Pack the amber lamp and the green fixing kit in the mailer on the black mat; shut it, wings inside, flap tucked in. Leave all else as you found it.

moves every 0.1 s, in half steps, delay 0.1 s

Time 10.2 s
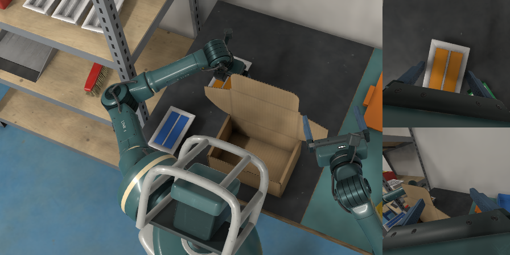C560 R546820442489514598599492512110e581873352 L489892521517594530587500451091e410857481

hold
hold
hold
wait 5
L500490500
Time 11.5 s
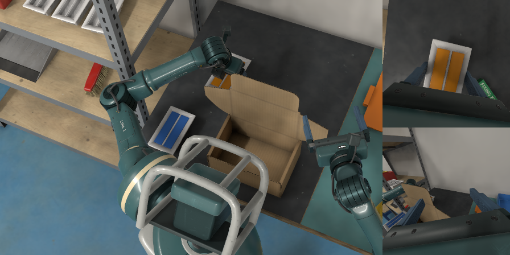C560 R546820442489514598599492512110e581873352 L487884520518594529585500448085e409854481

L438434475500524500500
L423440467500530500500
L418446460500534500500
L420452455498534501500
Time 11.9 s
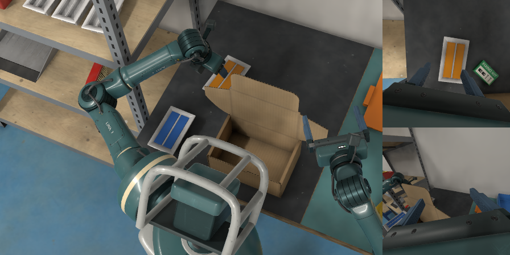C560 R546820442489514598599492512110e581873352 L472872514524594526573500432073e392844474

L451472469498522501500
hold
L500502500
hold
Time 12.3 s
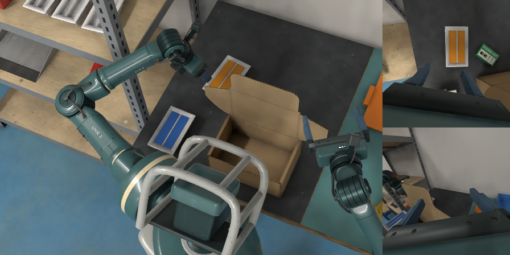C560 R546820442489514598599492512110e581873352 L466868510526594523566500425073e385838469

hold
L510502506500496500537
L524504513498490501500
L548510521498482501500
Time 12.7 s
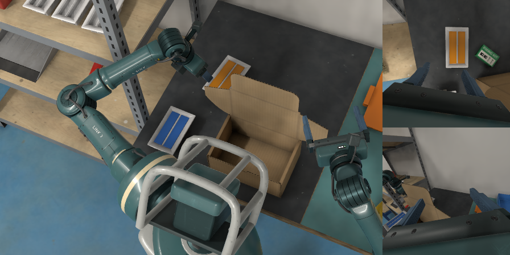C560 R546820442490514598599492512110e581873352 L468868511525594523568500427086e388840472

L569518526498474501500
L574530523500474500500
L565536515503480501500
L542534508503486501500
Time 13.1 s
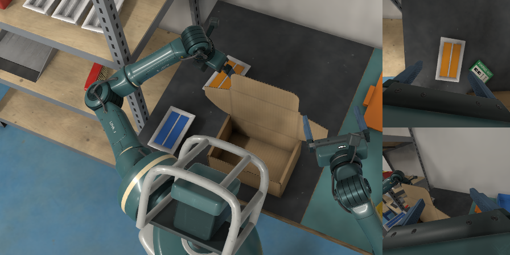C560 R546820442490514598599492512110e581873352 L482874515520594526579500439110e404851480

L525528505502492499500
L511518504
hold
hold
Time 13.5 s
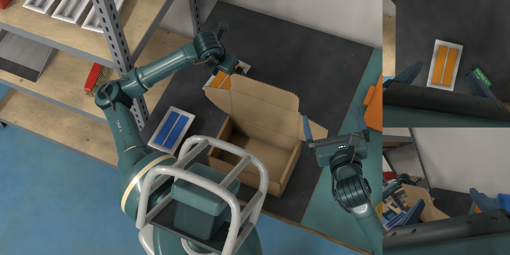C560 R546820442489514598599492512110e581873352 L485878516520594528582500442110e407853481

hold
L502512504
L504524507
L506544513
L509556513
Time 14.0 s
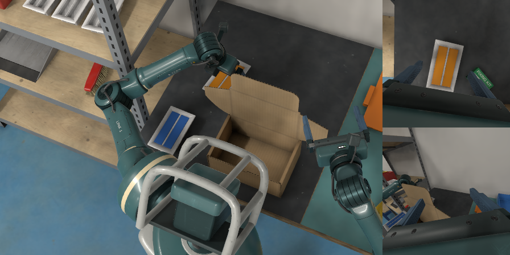C560 R546820442489514598599492512110e581873352 L486881517520594528582500442110e407854481

L508558512
L507548510500500500463
L505532506
L504518504
